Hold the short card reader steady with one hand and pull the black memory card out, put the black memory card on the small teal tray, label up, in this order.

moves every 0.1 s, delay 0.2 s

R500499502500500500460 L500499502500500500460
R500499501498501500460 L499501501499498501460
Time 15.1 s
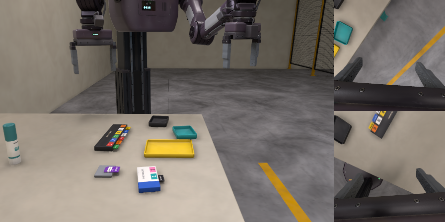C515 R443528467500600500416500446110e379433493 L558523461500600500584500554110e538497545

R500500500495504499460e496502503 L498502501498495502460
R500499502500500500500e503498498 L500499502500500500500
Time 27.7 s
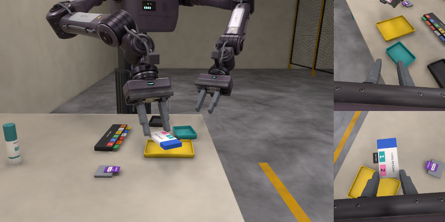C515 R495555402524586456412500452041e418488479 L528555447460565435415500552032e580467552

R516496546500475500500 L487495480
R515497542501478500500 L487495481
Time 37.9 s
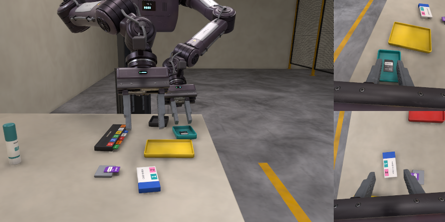C515 R488546383507586450401500486058e429483475 L513560442512564424401501485030e560483543

L500473501
L500486501
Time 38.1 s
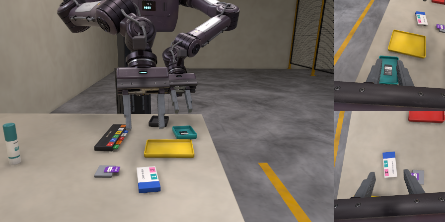C515 R488546383507586450401500486058e429483475 L513551442512564424401501485030e563480544

L499495501
L500498501
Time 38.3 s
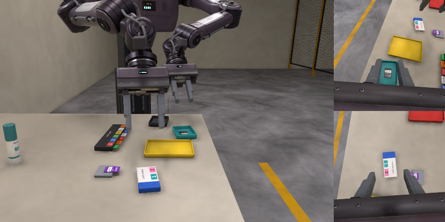C515 R488546383507586450401500486058e429483475 L513545442512564424401501485038e565478544

hold
hold
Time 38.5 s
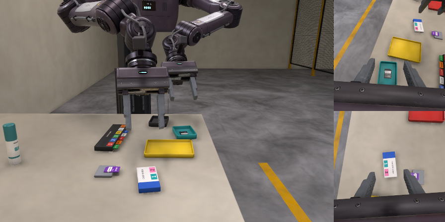C515 R488546383507586450401500486058e429483475 L513544442512564424401501485060e565478544

hold
hold
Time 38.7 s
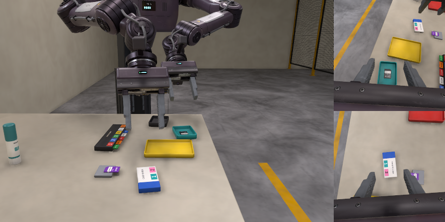C515 R488546383507586450401500486058e429483475 L513544442512564424401501485060e565478544

hold
hold
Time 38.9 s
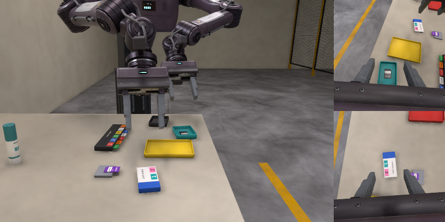C515 R488546383507586450401500486058e429483475 L513544442512564424401501485060e565478544

hold
hold
